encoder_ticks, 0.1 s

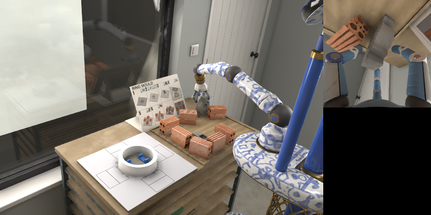R joints 7 67 -12 45 -9 65 -8, 683 -217 128, -1 -35 -94, 100 -1 0, 77, tips 0 -47 147, 40 23 147, -40 23 147. Torso joints 588. Base. Camera -385 1295 984, 62 -64 -46, -69 -72 7
2129,2810,1906,2559,1942,2789,1961,77,0,-47,147,40,23,147,-40,23,147,588,0,0,2048

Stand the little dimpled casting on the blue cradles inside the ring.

2129,2822,1906,2564,1942,2770,1967,78,0,-47,147,41,23,147,-41,24,147,588,0,0,2048
